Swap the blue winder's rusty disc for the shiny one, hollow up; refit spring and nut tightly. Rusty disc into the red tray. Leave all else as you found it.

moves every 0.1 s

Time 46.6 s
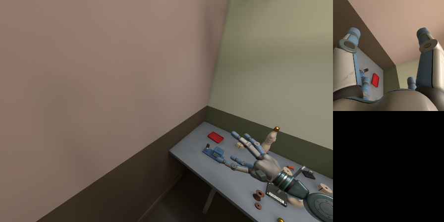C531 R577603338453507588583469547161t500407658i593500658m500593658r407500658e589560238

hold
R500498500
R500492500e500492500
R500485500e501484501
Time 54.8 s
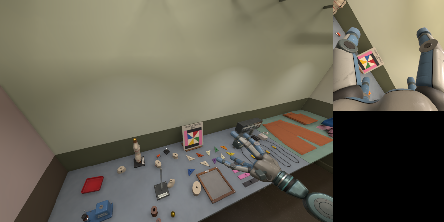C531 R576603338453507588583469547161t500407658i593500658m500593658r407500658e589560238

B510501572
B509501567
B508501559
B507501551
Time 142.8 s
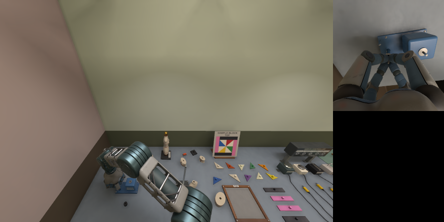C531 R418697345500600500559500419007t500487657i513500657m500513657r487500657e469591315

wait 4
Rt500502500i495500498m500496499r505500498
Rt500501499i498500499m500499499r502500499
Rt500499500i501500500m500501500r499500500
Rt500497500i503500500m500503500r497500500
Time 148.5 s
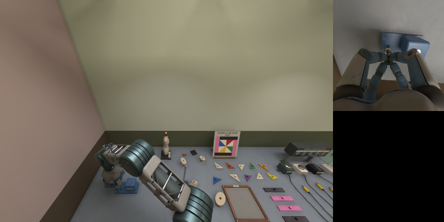C531 R418690344501600499577499436019t500481657i519500657m500519657r482500657e472588314

R499504501501499501500
hold
hold
hold
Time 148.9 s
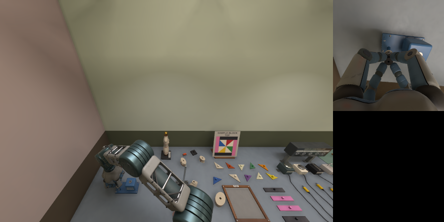C531 R418691345500600500578500437019t500481657i519500657m500519657r482500657e471588314

hold
R501501500
R501503501
R500504501
R500503500
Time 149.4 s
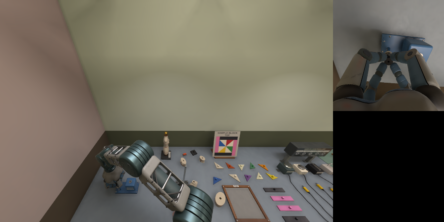C531 R418693345500600500578500437019t500481657i519500657m500519657r482500657e471589314

R500503499
R500503500
hold
hold
R500502500500504500500
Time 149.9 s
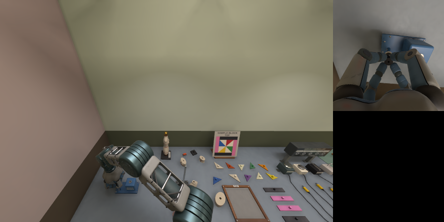C531 R418693345500600500578500437018t500482657i519500657m500519657r482500657e471590314

R500502500500512500500
R501502500500529500500
R501502500500545500500
R500502500500554500500
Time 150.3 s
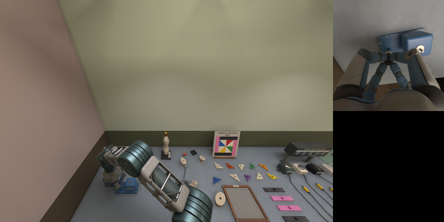C531 R418693345500600500548501413018t500482657i519500657m500519657r482500657e470589314

R500502500499556500500
R500502499499555500500e493497496
R500502499500555500500
R500502499500555499500
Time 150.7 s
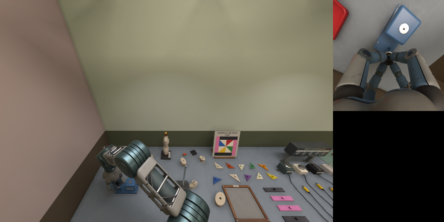C531 R418693345500600500471500404018t500482657i519500657m500519657r482500657e468587313

R501501500500555500500
R500502499500555500500
R500502499500556500500
R500502500499556500500
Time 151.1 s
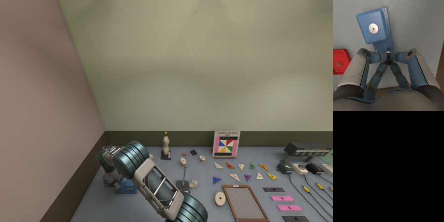C531 R418693345500600500411500454018t500482657i519500657m500519657r482500657e467587311

R500502500499555500500
R500502500500555500500
R500501499500555500500
R500501499500555500500
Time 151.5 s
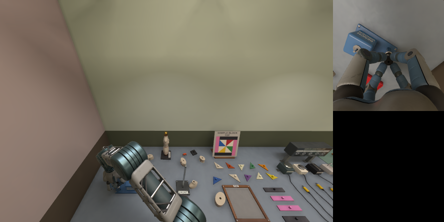C531 R418693345500600500405500531018t500482657i519500657m500519657r482500657e466586310

R500502500500555500500
R500502500500555500500
R500501500500555500500t500502499m501497498r506500497
R500501500500555500500
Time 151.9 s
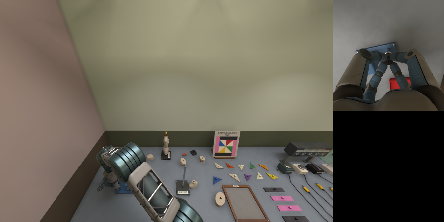C531 R418693345500600500455500589018t500482657i519500657m500519657r482500657e465586309

R500502500500556500500
R500501500500555500500
R500501500500555500500
R500501500500555500500
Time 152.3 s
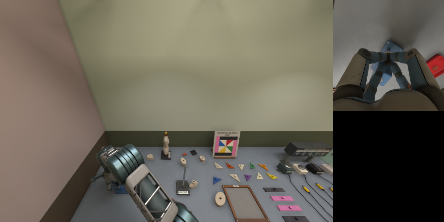C531 R418693345500600500533500594019t500482656i519500657m500519656r482500657e464587307

R500501500500555501500
R500501500500554501500e496503493
R500501500500554500500
R500501500500555499500
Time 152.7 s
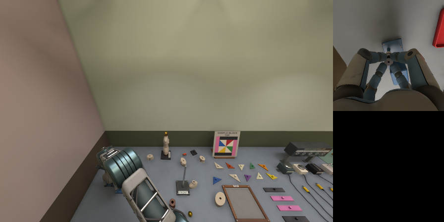C531 R418694345500600500591500542019t500482656i519500657m500519656r482500657e462588305

R501501500500555500500
R501501500500555500500i494500497m501496499
R501501500500553500500m501497499
R500501500500543500500m501497499
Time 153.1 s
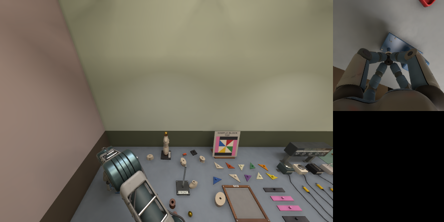C531 R418694345500600500594500465019t500482656i518500657m500519656r482500657e462589303

R501501500500531500500m501497499
R501501500500516500500
hold
R501501500500501499500
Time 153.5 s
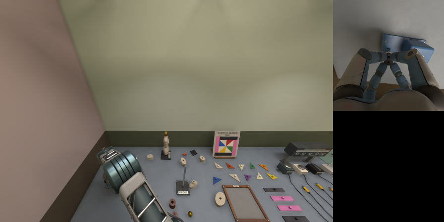C531 R418694345499600500580500440019t500482656i518500657m500519657r482500657e462589303

hold
hold
R501501500500499500500t500501500i497500499m500498500r503500499
R501501500500498500500t500499500i499500500m500499500r501500500
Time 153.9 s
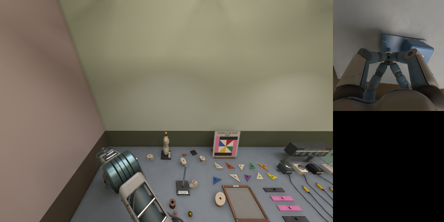C531 R418694345500600500580500440019t500481657i519500657m500519657r481500657e462589303

R501501500500494500500t500498500i502500500m500502500r498500500
R500501500500487500500t500496500i504500500m500505500r496500500
R500501500500471500500t500495500i505500500m500505500r495500500e499502499
R500501500500455500500t500497500i504500500
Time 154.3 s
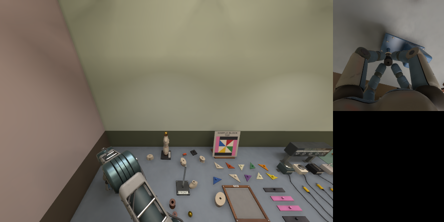C531 R418694345500600500594500466028t500477657i523500657m500523657r477500657e462589303

R500500499500447500500t500497500i504500500m500502500r496500500
R501500500500445500500m500502500
R500500501500445500500r498500500
R500500500500446500500t500499500
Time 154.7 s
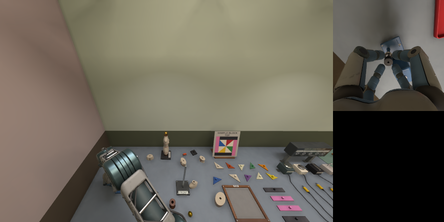C531 R418694345500600500590500543032t500475657i526500657m500525657r474500657e462588304

R500500500500446500500t500499500
R500500500500445500500t500499501
R500500499500445500500
R500500500500446500500
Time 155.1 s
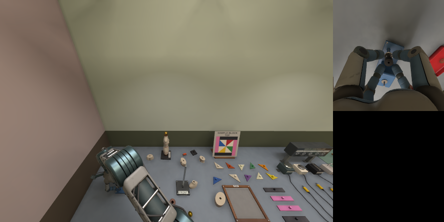C531 R418694345500600500532500595034t500473658i526500657m500526657r474500657e463587306

R500500501500446500500
R501501500500446500500
R501500500500445500500
R500500500500445500500
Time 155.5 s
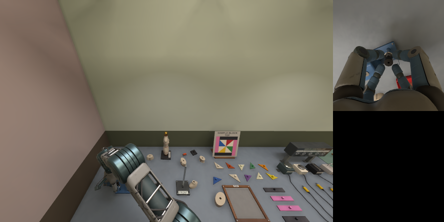C531 R418694345500600501455499589034t500473658i526500657m500526657r474500657e464587308

R500500500500446499500
R500500500500446499500
R500500500500446500500e501500502
R500500500499445500500
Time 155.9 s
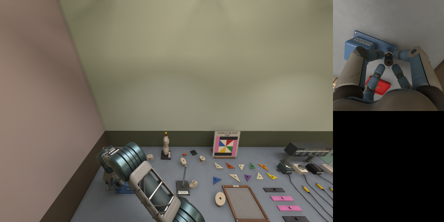C531 R418695345500600500405500531034t500473658i526500657m500526657r474500657e465587310

R500500499500445500500
R500500500500446500500
R501499500500446500500
R500500500500445500500
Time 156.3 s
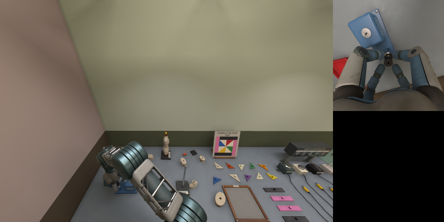C531 R418695345500600500412500453034t500473658i526500657m500526657r474500657e466587311

R500500500500445500500
R500500500500446500500
R500499500500446500500
R501500500500446500500
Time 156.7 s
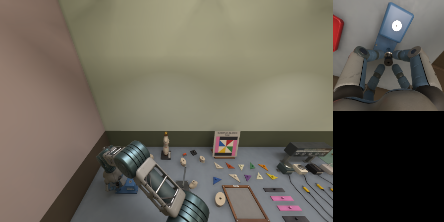C531 R418694345500600500472500404034t500473658i526500657m500526657r474500657e468588313

R501500500500446500500
R500500500500445500500
R500500500500445500500
R500500500500447500500
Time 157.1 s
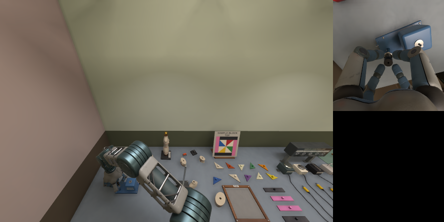C531 R418695345500600500549499413034t500473658i526500657m500526657r474500657e469589314

R500499500500457501500
R500500500500470501500t500506500i495500501m500495501r506500500
R500500500500484500500t500503499i498500499m500498499r502500499
R500500500500496500500t500508496i489500495m500489495r512500495e497498498
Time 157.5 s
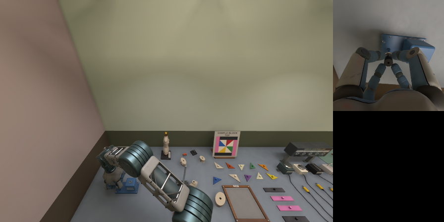C531 R418695345500600500578500437027t500477657i523500657m500523657r477500657e470590315

R500500500500504500500t500505500i495500500m500495500r504500500
R501500499500512500500t500502501i498500501m500498501
R500499500500529500500t500497501i502500501m500502501r499500501
R500501500500545500500t500505496i490500494m500490494r511500494
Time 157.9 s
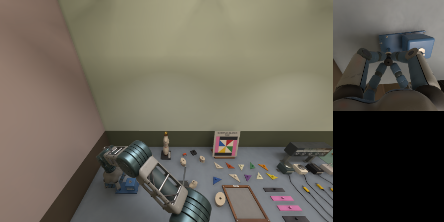C531 R418694345500600500556500417022t500479657i520500657m500520656r480500657e469589314

R500501500500553500500t500513492i479500488m500480488r521500487
R500500500500554500500t500516491i476500485m500476485r524500485
R500499500500555500500t500514493
R501499500500555500500m500478487
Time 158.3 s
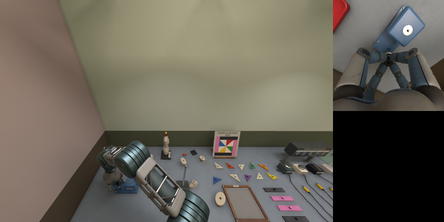C531 R418695345500600500480500402016t500482655i518500655m500517655r483500655e468588313

R501499500500555500500
R501499500500554500500
R501499500500554500500
R501499500500555500500
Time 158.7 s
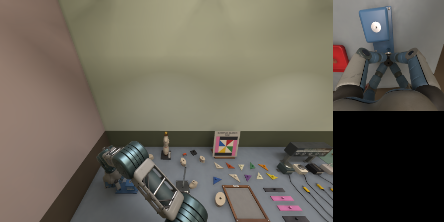C531 R418695345499600500416500445016t500482655i518500655m500517655r483500655e467587312

R501499500500555500500
R501499500500555500500
R501499500499554500500
R501499500499554500500
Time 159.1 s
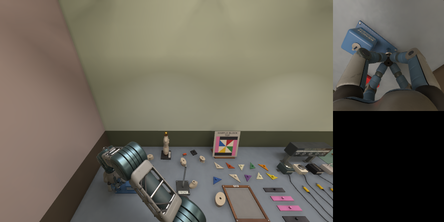C531 R418695345500600500402500522016t500482655i518500655m500517655r483500655e466587310

R501499499500555500500
R500499499500555500500
R500499499500554500500
R500499499500554500500e495500493
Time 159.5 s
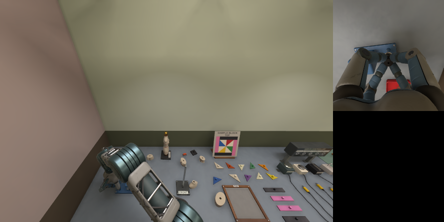C531 R418695345500600500447500585016t500482655i518500655m500517655r483500655e464587309

R500499499500555500500
R500499500500555500500
R500499500500554500500
R500499500500554500500
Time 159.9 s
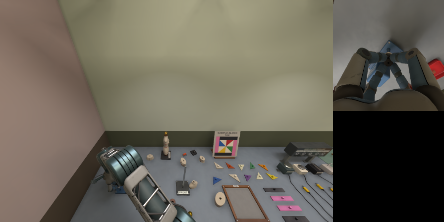C531 R418695345501600500524500597016t500482655i518500655m500517655r483500655e463588307

R500499500500554501500
R500499500501554501500
R500499500501555500500
R500499500500555500500
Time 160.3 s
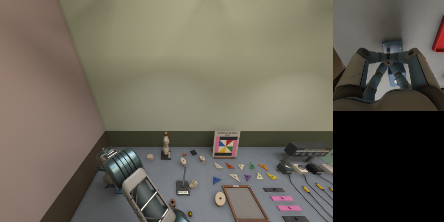C531 R418695345500600500586500551016t500482655i518500655m500517655r483500655e462588305

R500499500500555500500
R500499500500554500500
R500498500500554500500e498504493
R500498500500553500500
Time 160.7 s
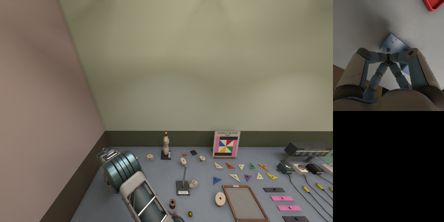C531 R418695345500600499597500475016t500482655i518500655m500517655r483500655e462589304

R500499500501544500500
R500499500501531500500
R500498500500516500500
R500498500500506500500
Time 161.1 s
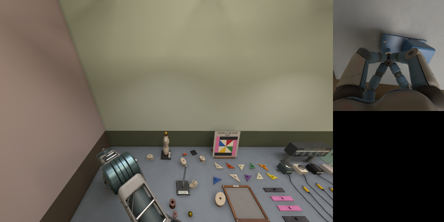C531 R418695345500600500580500440016t500482655i518500655m500517655r483500655e461590302

Rt500511494i481500489m500481489r519500489
Rt500507496i486500492m500486492r514500492
hold
hold
R500499500500499500500t500506497i489500494m500489494r511500494
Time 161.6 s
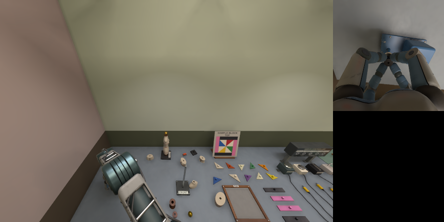C531 R418695345500600500580500440017t500481655i518500655m500517655r483500655e461590302

R500499500500498500500t500502499i496500498m500496498r504500498
R500499500500495500500t500499500i501500500m500501500r499500500
R500499500500489500500t500497500i503500500m500503500r497500500
R500499500500472500500t500495500i505500500m500505500r495500500
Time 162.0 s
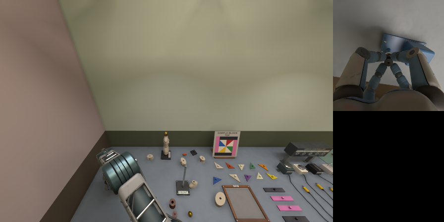C531 R418695345500600500587500451022t500479655i521500655m500520655r480500655e461590302

R501499500500455500500t500493501i507500501m500508501r491500501
R501500500500447500500t500494502i507500502m500508502
R500500501500446500500t500495502r494500502
R500500500500445500500i503500501
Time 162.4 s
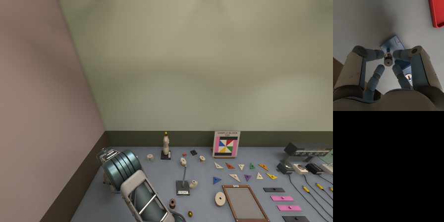C531 R418695345500600500597500524037t500472657i528500657m500528657r472500657e462589304

R501500499500445500500i502500501m500502501r498500501
R501500500500446500500
R500500500500446500500
R500500500500445500500t500499500
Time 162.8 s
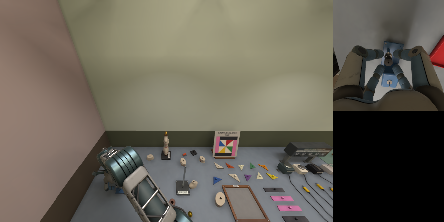C531 R418695345500600500550500586039t500471657i529500658m500529657r471500657e463588306

R500499500500445500500
R500499500500446499500e500501502
R500500500500446499500
R500500499500445500500
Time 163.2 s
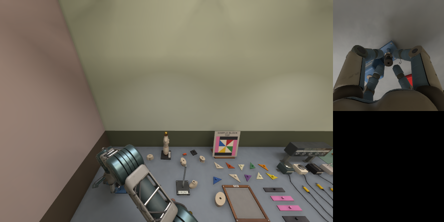C531 R418695345500600501473500596040t500470657i529500658m500529658r471500657e463587307

R501500501499445500500
R501500500499446500500
R500500500500446500500
R500499500500446500500
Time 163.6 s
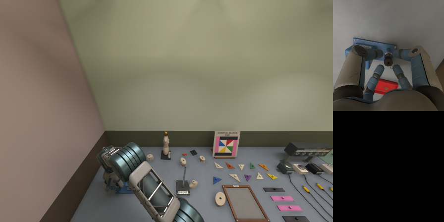C531 R418694345500600500413500548040t500470657i529500658m500529658r471500657e465587310

R500500500500446500500
R500500500500445500500
R500500500500445500500
R500499500500446500500
